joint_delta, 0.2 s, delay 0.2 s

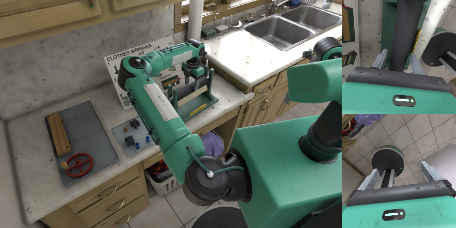R joints 105 63 -78 137 -67 102 -103, 364 -252 279, 0 0 -100, 0 -100 0, 110. L joints 104 22 -110 79 105 -79 -9, 677 106 155, 0 0 -100, -88 -48 0, 58. Torso joints 590. Base. Camera -145 378 856, 67 -13 -73, -20 -98 0

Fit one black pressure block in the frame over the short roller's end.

R500498500499500500501500 L560524520496539436433500 B500500500
